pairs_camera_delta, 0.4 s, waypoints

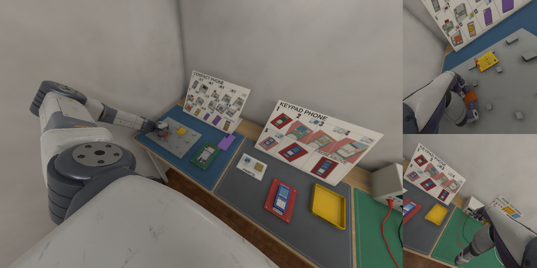R 554 226 170, 0 64 77, 62 -60 50, 96, tips 15 -12 123, 21 106 124, 4 106 125, -13 107 122, -28 104 102. L -239 8 892, -1 64 77, -36 72 -60, 12, tips 17 -27 106, 18 -65 108, 7 -44 71, -10 -40 64, -21 -40 57. Head 39 50. Camera 1542, 0 -64 -77

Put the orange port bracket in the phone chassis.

R: position x=+0 y=+0 z=+0 rotation rx=+0.0 ry=+0.4 rz=+0.5 | L: position x=+15 y=-18 z=-38 rotation rx=+0.1 ry=+0.5 rz=+0.0 grip=-12 thumb thumb_x=+1 thumb_y=-3 thumb_z=-1 index index_x=+1 index_y=+6 index_z=-2 middle middle_x=+0 middle_y=+0 middle_z=-5 ring ring_x=+0 ring_y=+0 ring_z=-5 little little_x=+0 little_y=-1 little_z=-3
